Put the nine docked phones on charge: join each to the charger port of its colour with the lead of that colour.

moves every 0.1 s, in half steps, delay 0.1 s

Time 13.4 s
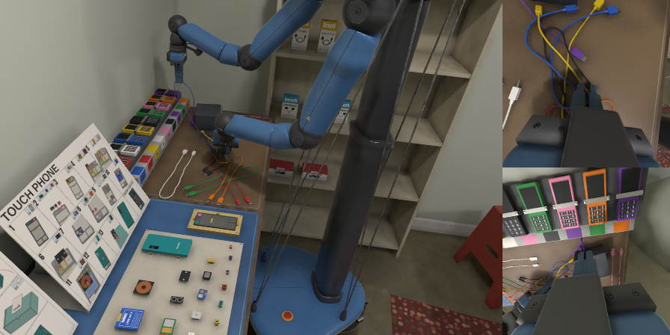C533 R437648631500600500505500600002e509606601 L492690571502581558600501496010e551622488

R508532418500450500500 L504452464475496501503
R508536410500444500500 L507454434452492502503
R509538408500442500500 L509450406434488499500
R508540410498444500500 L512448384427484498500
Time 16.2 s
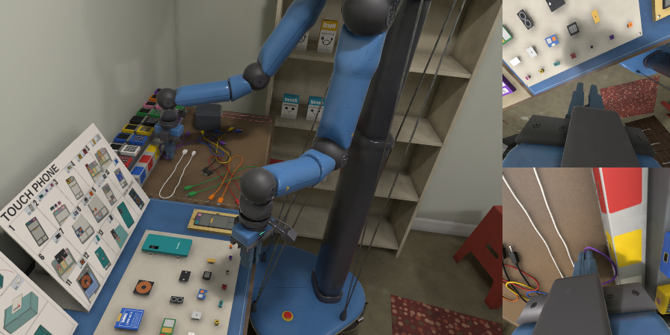C533 R440690551500600500403500524002e515612570 L514669406500600501566499575013e564624466

hold
hold
R500500500500500500520
hold
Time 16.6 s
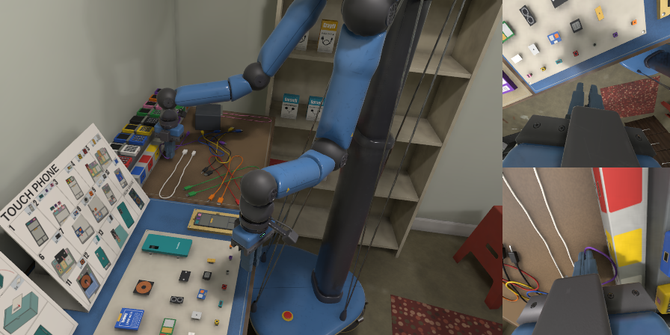C533 R440690552500600500403500524002e515612570 L514669405500600500566500576013e563624466

hold
hold
hold
hold
hold
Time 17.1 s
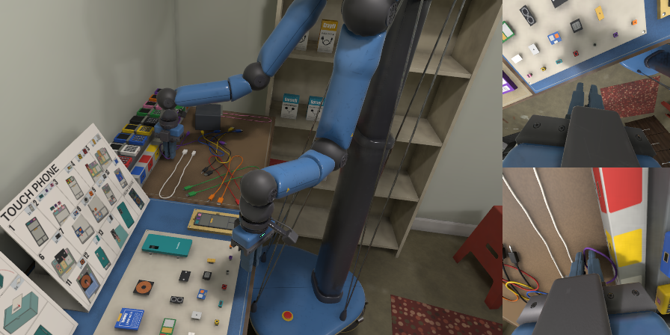C533 R440690551500600500403500524018e515612569 L514669405500600500566500576013e563624466

hold
R500488500
R500468500
R503456507500512500500
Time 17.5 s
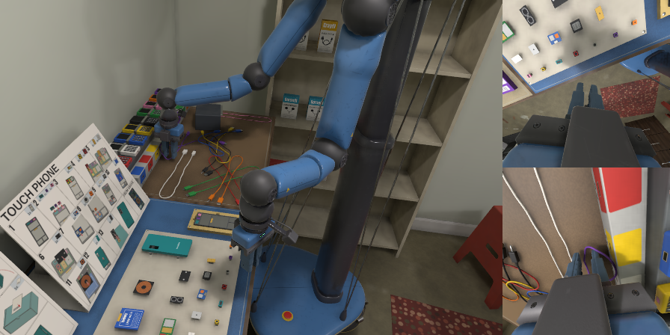C533 R440689551500600500403500524022e515612570 L514669405500600500566500576013e563624466

R509452516500534500503
R513462525500560500500
R516478537500582500500
R519488541500594500500
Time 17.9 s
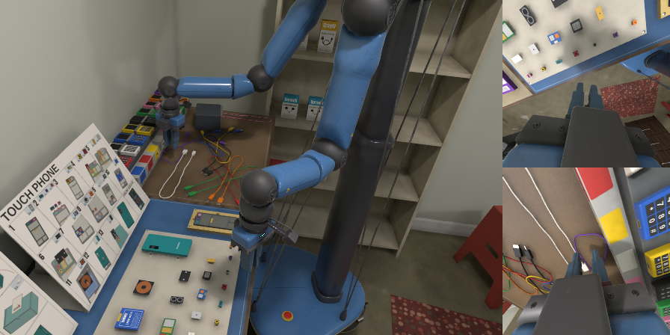C533 R441680555500600500412500548022e519615571 L514669405500600500566500576013e563624466

R517490541500596500500
R517490543500596500500
R519490543500596498500
R519492541500598498500
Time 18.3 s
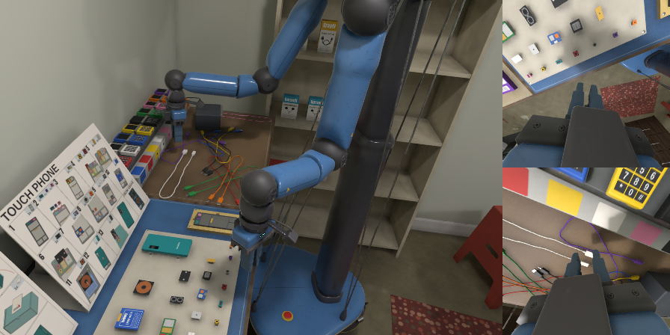C533 R445677564499600500467500594025e525617575 L514669405500600500566500576013e563624466

R519490541500598500500
R519490541500596500500
R517490541500596500500
R517490541500598500500
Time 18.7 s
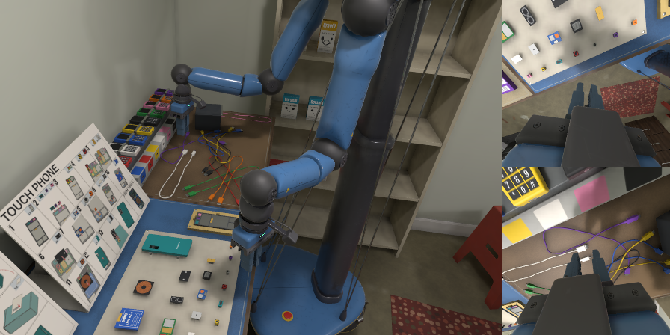C533 R449675573500600500540500592025e529619578 L514669405500600500566500576013e563624466

R517490543500598500500
R519490543500596500500
R519490541500596500500
R518490539500592500500
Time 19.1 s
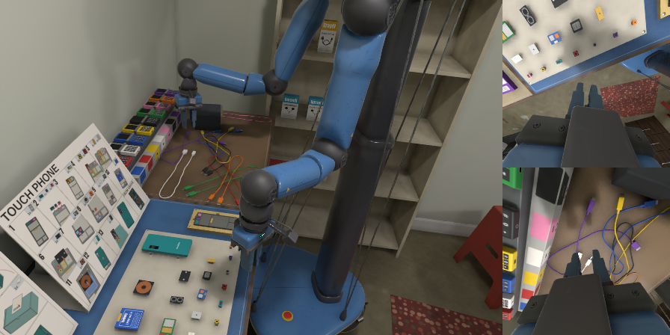C533 R453673583500600500592500540025e533621581 L514669405500600500566500576013e563624466

R515492534500580500500
R510494527500562500500
R508496518500542500500
R504498509500524500500
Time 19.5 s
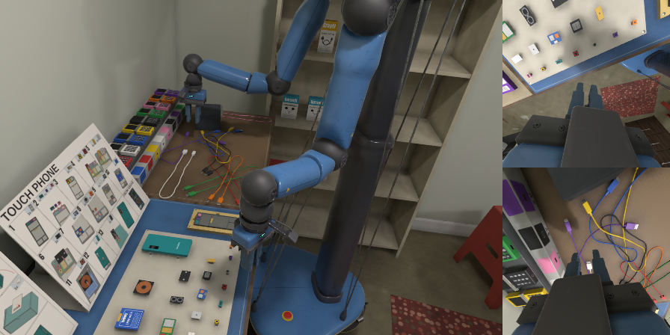C533 R457671590500600500598500480025e536621583 L514669405500600500566500576013e563624466

R502498502500510500500
hold
hold
hold
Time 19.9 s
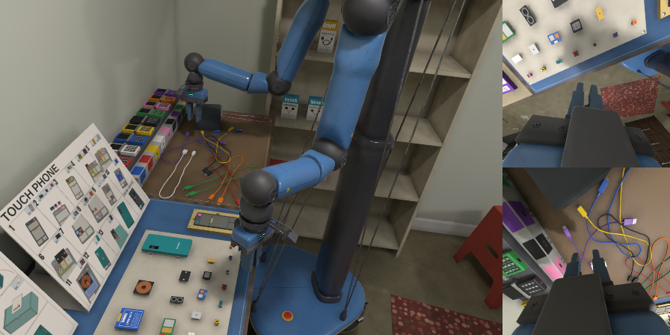C533 R457671592499600500595500469025e537622583 L514669405500600500566500576013e563624466

hold
hold
B499499506
B497497521
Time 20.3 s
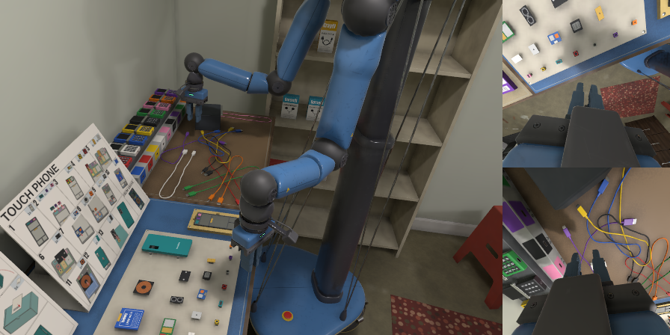C533 R457671592499600500595500469025e537622583 L514669405500600500566500576013e563624466

B494495538
B492493550
R504498501 B491493552
B493494544
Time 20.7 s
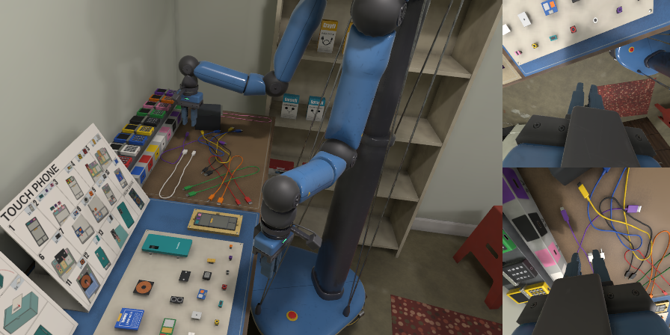C533 R453671580500600500598500479025e533622580 L529670400500600500557500582013e572624466

B495496528
hold
hold
hold
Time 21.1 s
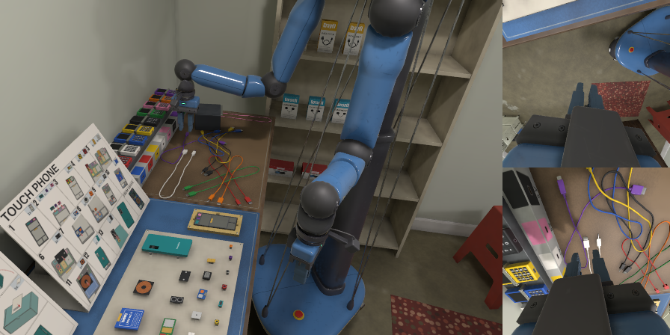C533 R452671570499600500599501488025e531622577 L544669398500600500549500587013e580624467

hold
hold
hold
hold
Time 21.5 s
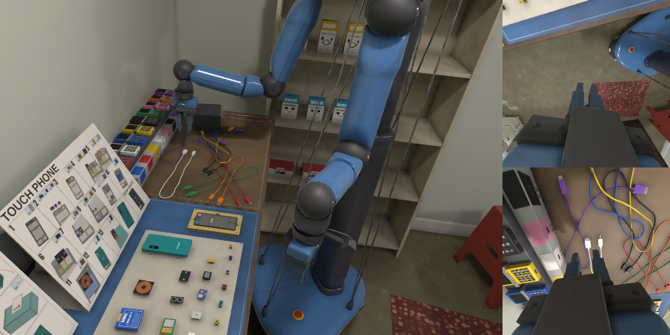C533 R451671570500600500599500488025e531622577 L542670398500600500550500587013e580624467

hold
hold
hold
R498522498
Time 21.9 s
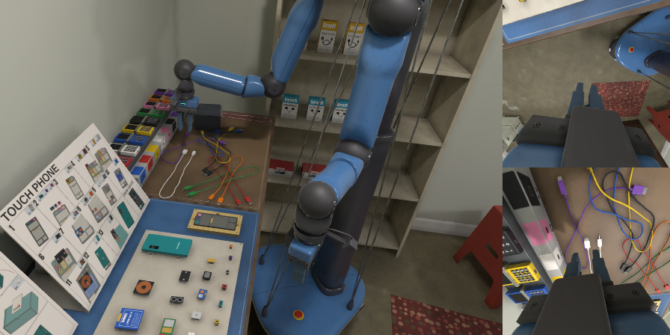C533 R451671571499600500599500488025e531622577 L543669398500600500550500587013e580624467

R499542496
R499544496500498498500
R497538495
R497524497
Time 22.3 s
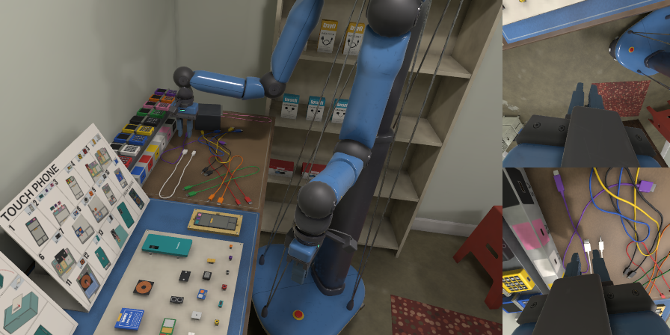C533 R451678570500600500599500489025e530621577 L543669398500600500550500587013e580624467

R498512500
hold
hold
hold
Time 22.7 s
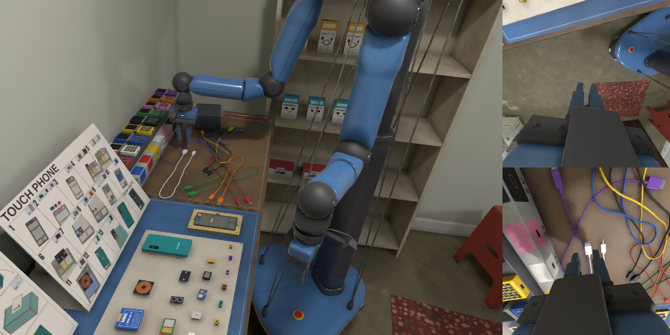C533 R451682569501600500599499489025e530621577 L543669398500600500550500587013e580624467

hold
R500516490502502500500
R502532482502504500500
R502542480500506500500
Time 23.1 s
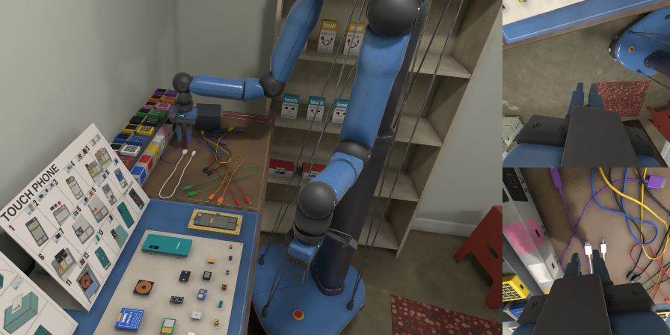C533 R451683569500600500599500488025e530621576 L543669398500600500550500587013e580624467

R502546484
R500534490500502502500
R500520498
hold
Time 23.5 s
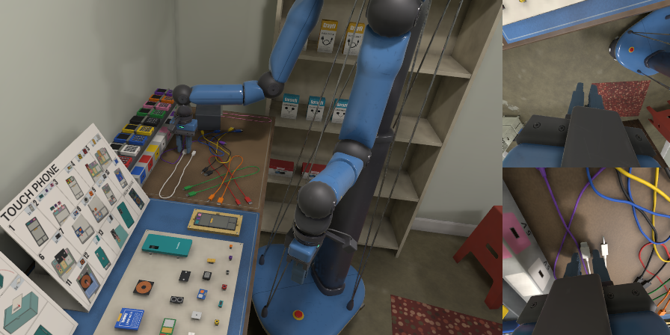C533 R451692565500600500599500485025e529621575 L543669398500600500550500587013e580624467

R500502500
R500500500500500500475
hold
hold
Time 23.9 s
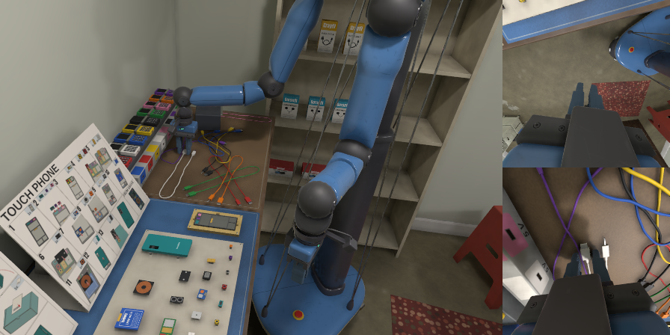C533 R451693565500600500599500485025e529621575 L543669398500600500550500587013e580624467

hold
hold
hold
hold
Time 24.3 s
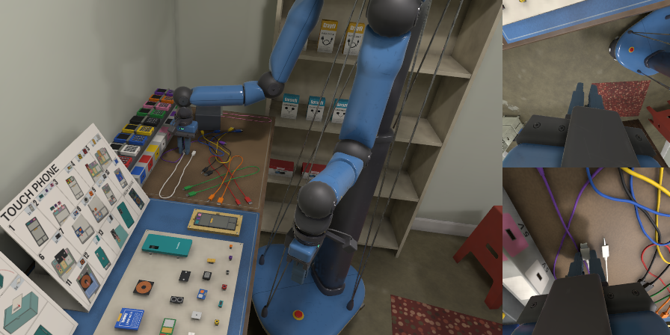C533 R451693565500600500599500485015e529621575 L543669398500600500550500587013e580624467

hold
R500482500500498500500
R498464500500490500500
R496466499500464500500
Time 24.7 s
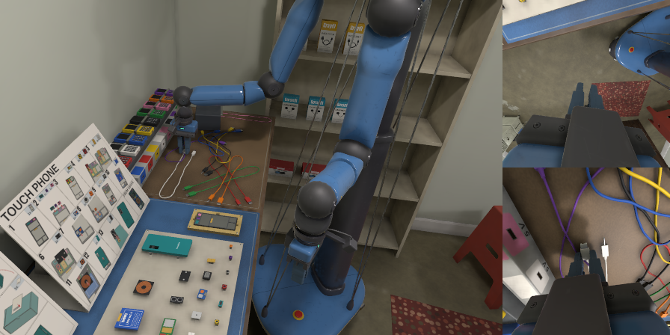C533 R451692565500600500599500486015e530621576 L543669398500600500550500587013e580624467

R494476501500438500500
R492482500500420498500
R492486500500410498500
R492486500500406500500
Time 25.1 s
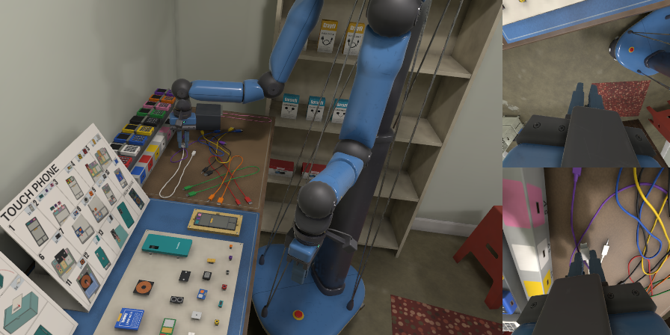C533 R450686565500600500596500528014e529621575 L543669398500600500550500587013e580624467

R489486502500406500500
R489486502500406500500
R490486500500408500500
R481496502500424500500
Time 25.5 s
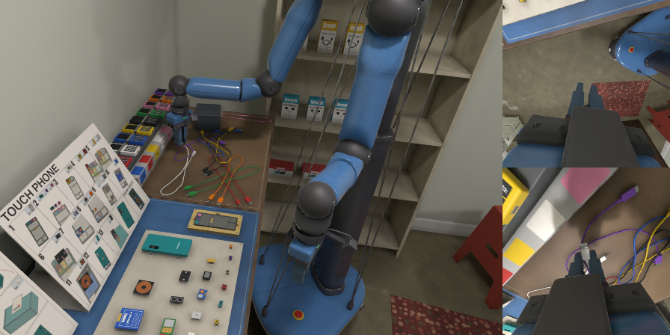C533 R447683565500600500553500585014e527620575 L543669398500600500550500587013e580624467

R472508504500444500500
R470516504500468500500
R475518502
R484512500
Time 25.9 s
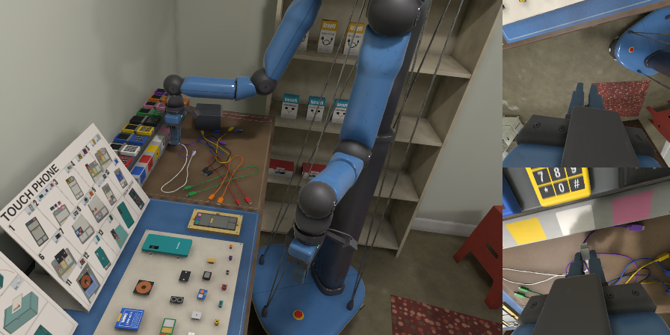C533 R442684566500600500512500599014e521618575 L543669398500600500550500587013e580624467

R494504501
R498500500
hold
hold
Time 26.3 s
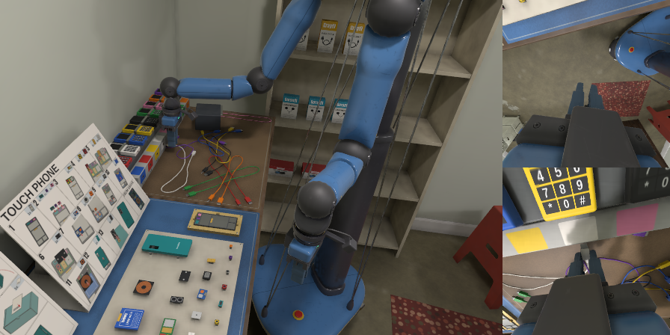C533 R440686566500600500511500599014e519617575 L543669398500600500550500587013e580624467

hold
R494500501
R489500502
R487498503
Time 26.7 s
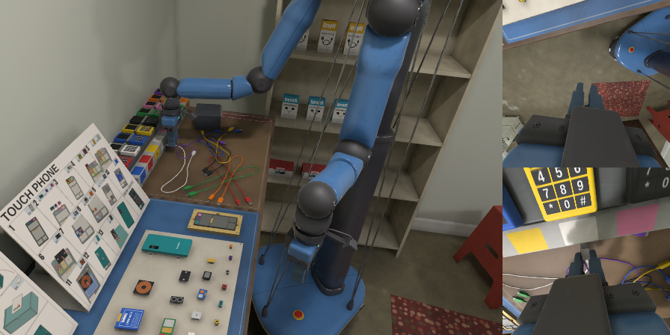C533 R439686566500600500512500599014e518617575 L543669398500600500550500587013e580624467

R489500502
R487498501
R483498502
R479500503501500504500
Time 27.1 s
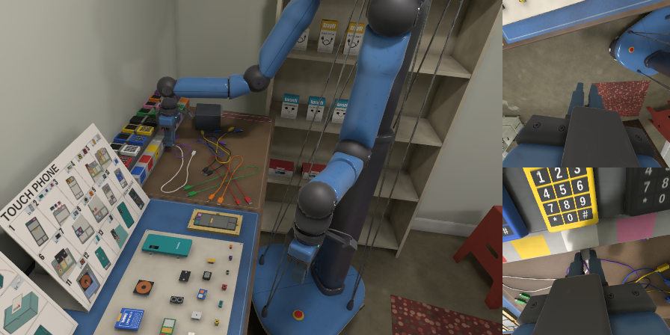C533 R437686566500600500512500599014e515616575 L543669398500600500550500587013e580624467

R472500504
R466500505
R462500506500500508500
hold
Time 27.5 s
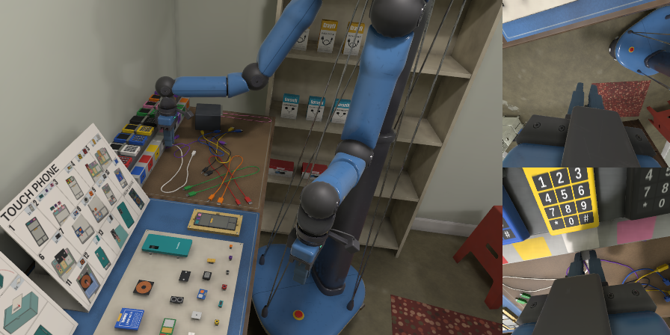C533 R436686566501600500511500599015e512614575 L544669398500600500550500587013e580624467

R477500503
R485500503501500506500
R494500501501500504500
R500500500502500502500
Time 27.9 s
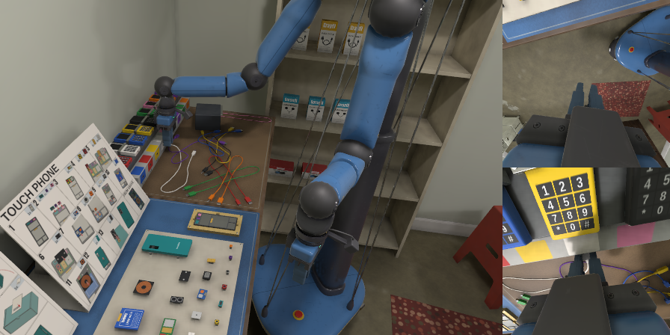C533 R435686566500600500511500599014e513614575 L544669398500600500550500587013e580624467

R502500500
R502500500
hold
R502498500
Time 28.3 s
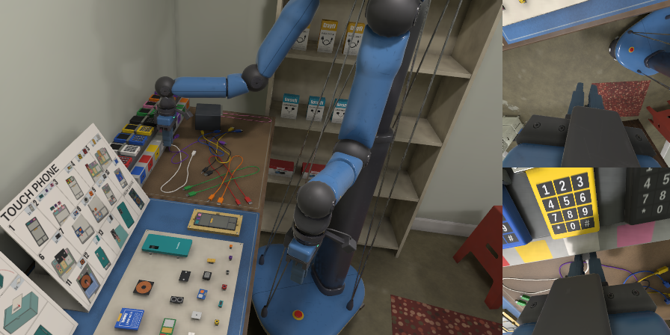C533 R435686566499600500511500599014e514615575 L543669398500600500550500587013e580624467

hold
R504498501500500500510
hold
hold
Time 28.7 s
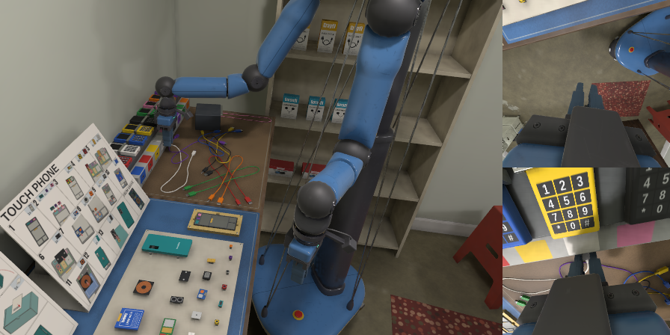C533 R435686566499600500511500599014e515616575 L543669398500600500550500587013e580624467

hold
R504498499
hold
R502498500500500498496
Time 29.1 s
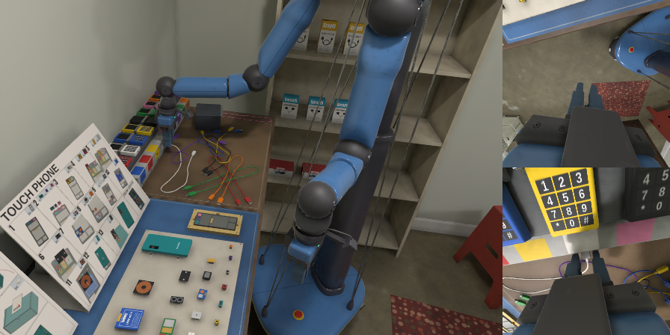C533 R436686566499600500511500599024e515616575 L543669398500600500550500587013e580624467

R519490498
R535482498500504500500
R541478507500522500500
R536476523500544500500
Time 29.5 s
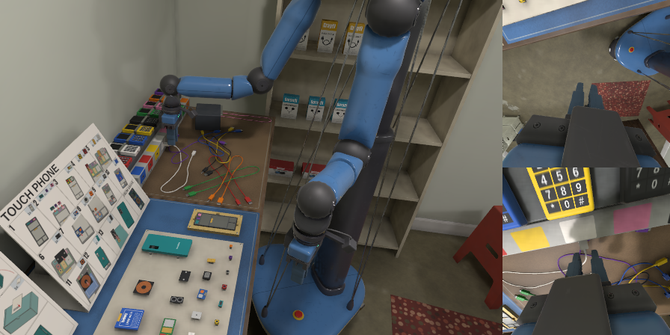C533 R441683566500600501515499599020e519618575 L543670398500600500550500587013e580624467

R520482539500570500500
R501492551498590500500
R492496555498598500500
R492496555500600500500
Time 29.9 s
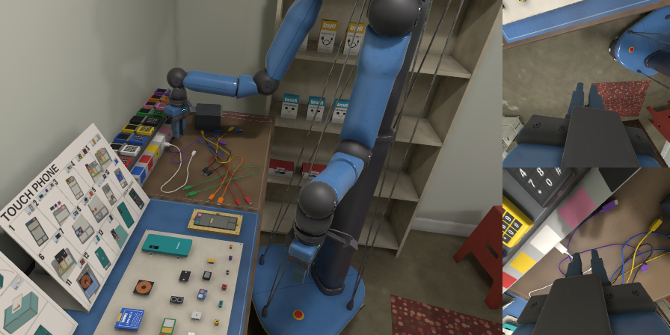C533 R444680576500600500567500575020e524620578 L543669398500600500550500587013e580624467

R492494555500600500500
R494494554500598500500
R495494548500586500500
R495494542500572500500
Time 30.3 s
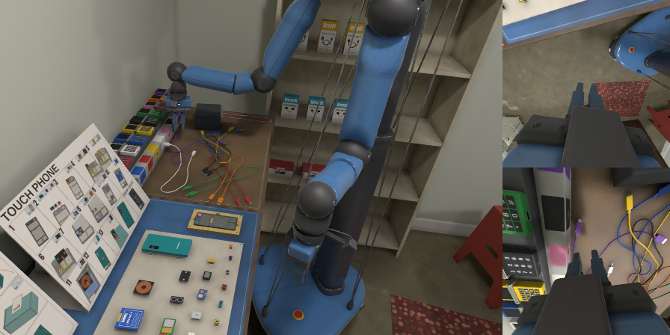C533 R442679588500600500600500509020e522619581 L543669398500600500550500587013e580624467

R495496530500552500500
R498498518502530500500
R500500510502514500500
R499498506
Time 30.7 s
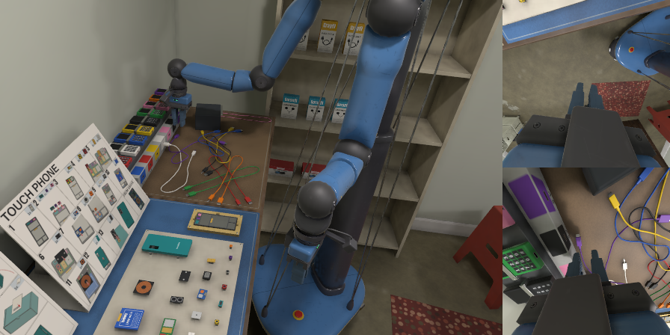C533 R442678594500600500597500475020e521618583 L543669398500600500550500587013e580624467

hold
hold
R502500500
hold
R500504500
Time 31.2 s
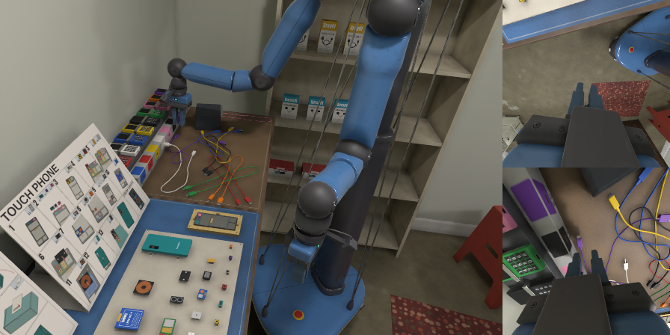C533 R442678594500600500597500474020e521618583 L543669398500600500550500587013e580624467

R500522502
R502542502500502500500
R502554502
R501556504500502500500
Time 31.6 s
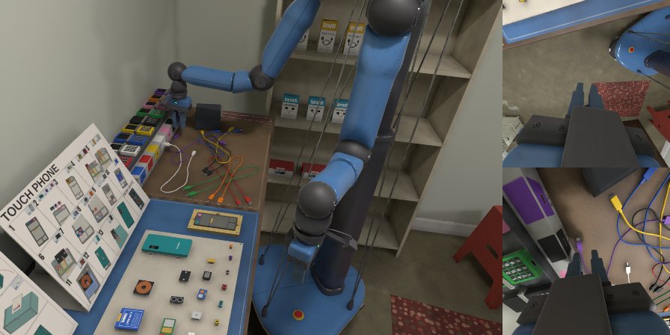C533 R442683595500600500596500474020e521618583 L543669398500600500550500587013e580624467

R502544502
R502528500
R507512497
R515504497
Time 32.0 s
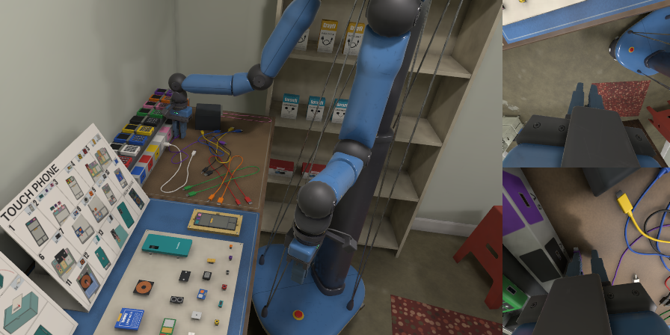C533 R442693595500600500596500473020e519618584 L543669398500600500550500587013e580624467

R520504494
R522504495
R522504495
R524504493
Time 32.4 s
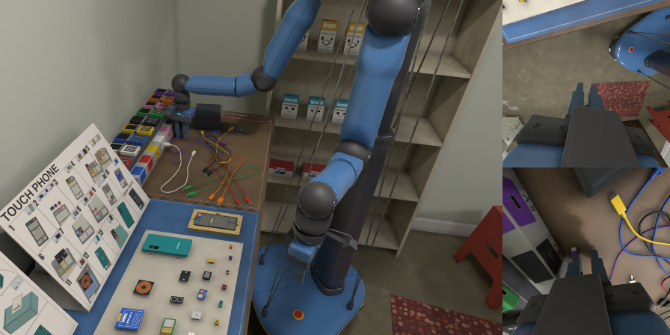C533 R445693594499600501596501473021e523619583 L543669398500600500550500587013e580624467

R524506493
R519502496
R504482501
R492468506
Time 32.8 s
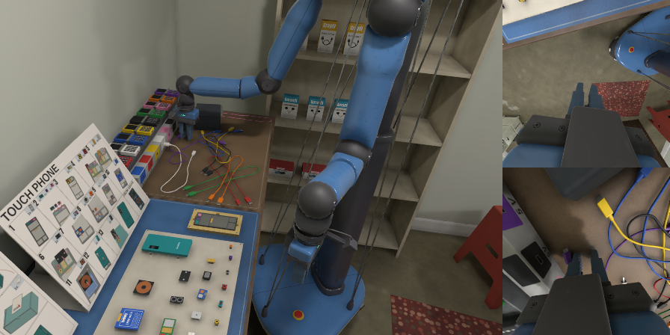C533 R449693593500600501596501473020e527621582 L543669398500600500550500587013e580624467

R483466513
R480474516
R485486511
R492494506
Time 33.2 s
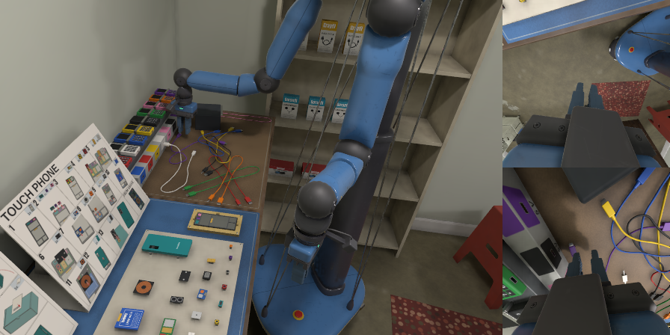C533 R446687595500600500596500473020e525620583 L543669398500600500550500587013e580624467

hold
hold
hold
hold
